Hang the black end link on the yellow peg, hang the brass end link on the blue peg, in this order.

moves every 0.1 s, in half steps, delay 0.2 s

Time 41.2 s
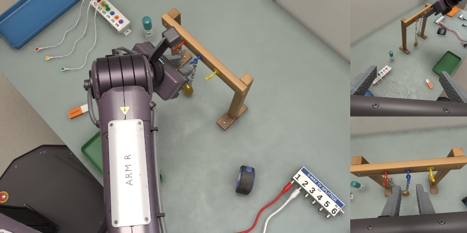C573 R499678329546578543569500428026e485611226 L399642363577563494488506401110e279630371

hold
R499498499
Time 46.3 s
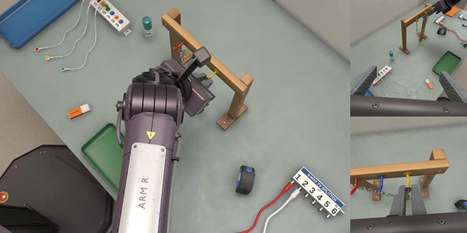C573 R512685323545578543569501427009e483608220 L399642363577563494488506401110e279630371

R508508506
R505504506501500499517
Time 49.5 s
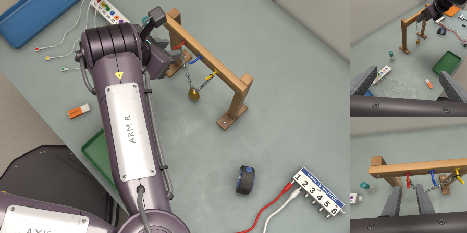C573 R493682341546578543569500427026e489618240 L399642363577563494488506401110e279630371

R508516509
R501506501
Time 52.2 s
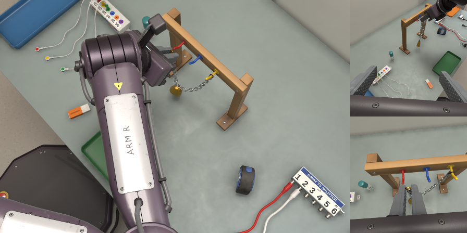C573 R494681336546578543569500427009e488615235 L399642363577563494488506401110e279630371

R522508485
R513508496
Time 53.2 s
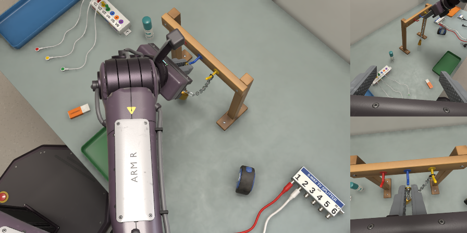C573 R501682330546578543569500427009e486612227 L399641363577563494488506401110e279630371

R504510507
R507510507
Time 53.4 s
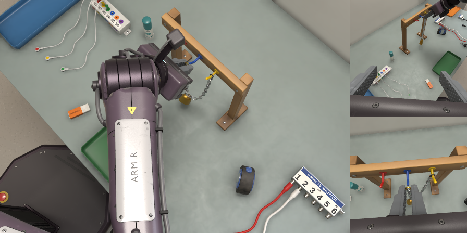C573 R501682330546578543569500427009e486612227 L399641363577563494488506401110e279630371

R507510507
R507510507
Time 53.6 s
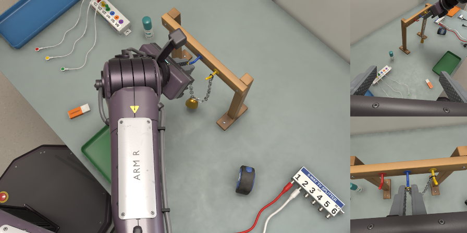C573 R502684331546578543569500427009e486613228 L399642363577563494488506401110e279630371

R508510509
R508510509
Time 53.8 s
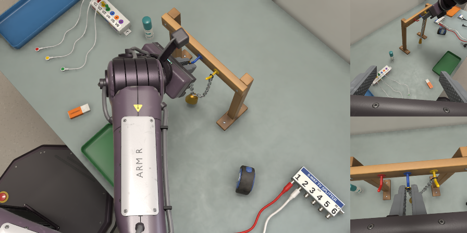C573 R503685332546578543569500427009e486613229 L399642363577563494488506401110e279630371

R507508507
R505504506500500500517
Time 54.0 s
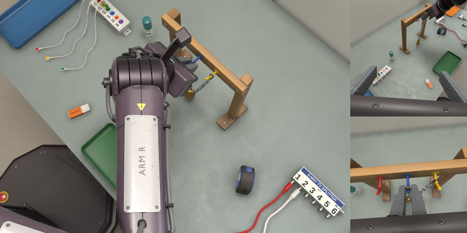C573 R504687333546578543569500427009e486614230 L399641363577563494488506401110e279630371

R503502503
R501500501
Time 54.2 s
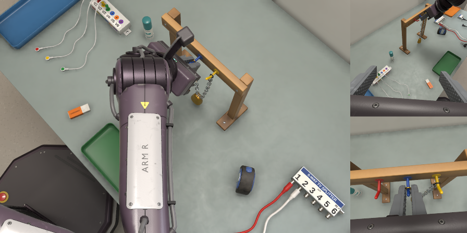C573 R505688335546578543569500427009e487615231 L399642363577563494488506401110e279630371

hold
hold
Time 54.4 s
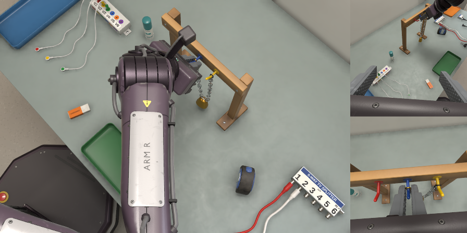C573 R506688335546578543569500427009e487615231 L399642363577563494488506401110e279630371

hold
hold
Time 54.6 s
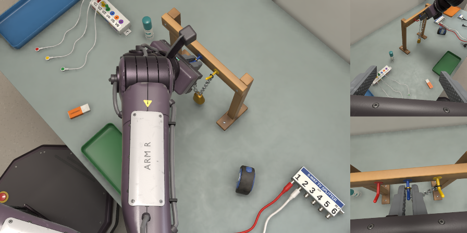C573 R506688335546578543569500427010e487615231 L399642363577563494488506401110e279630371

hold
hold
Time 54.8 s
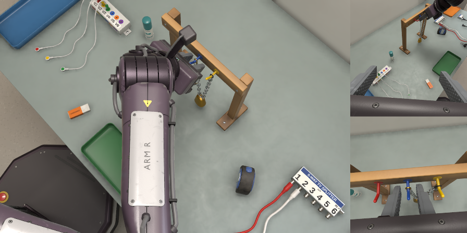C573 R506688335546578543569500427026e487615231 L399641363577563494488506401110e279630371

R489486491
R481472482500500500540
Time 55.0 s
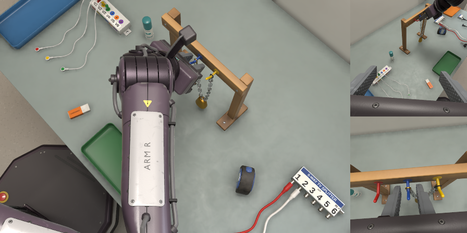C573 R506688335546578543569500427026e487615231 L399642363577563494488506401110e279630371

R469454469500500500540
R458442460500500500540
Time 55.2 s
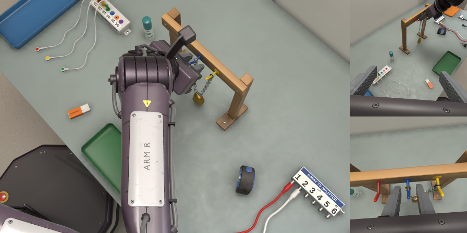C573 R505688335546578543569500427026e487615231 L399642363577563494488506401110e279630371

R454440456500500500540
R455448457500500500540
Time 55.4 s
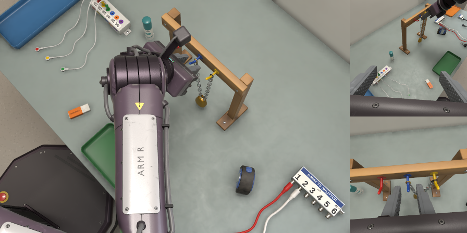C573 R503685333546578543569500427026e486613228 L399642363577563494488506401110e279630371

R466464469500500500540
R477480481500500500540
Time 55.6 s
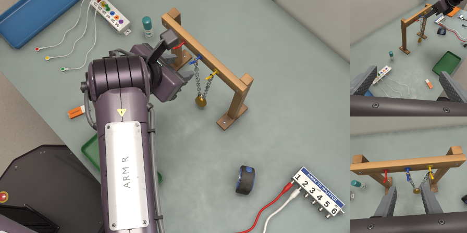C573 R497676327546578543569500428049e485610224 L399641363577563494488506401110e279630371

R489490491500500500540
R496496496500500500537
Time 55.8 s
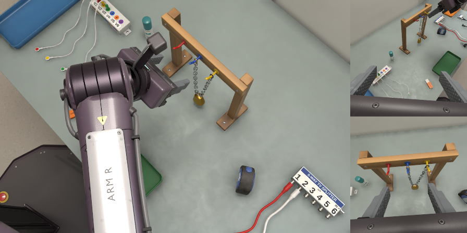C573 R494673324546577544569500428066e484608222 L399641363577563494488506401110e279630371

hold
hold
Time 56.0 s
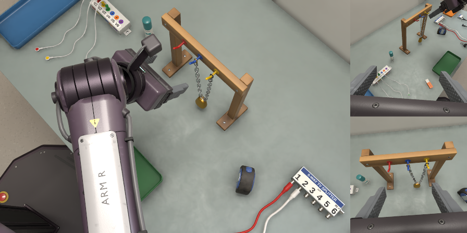C573 R492671322546578544569500428087e483607221 L399642363577563494488506401110e279630371

hold
hold
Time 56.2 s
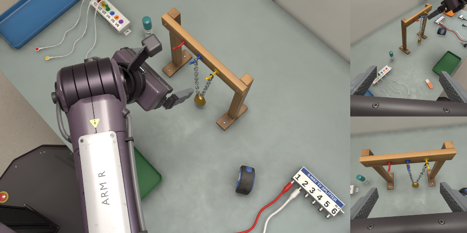C573 R492671322546578544569500428110e483607221 L399642363577563494488505401110e279630371

R499498499
hold
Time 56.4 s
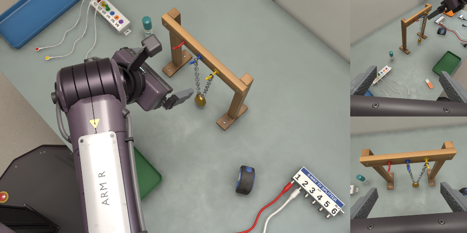C573 R492671322546578544569500428110e483607221 L399641363577563494488506401110e279630371

hold
hold
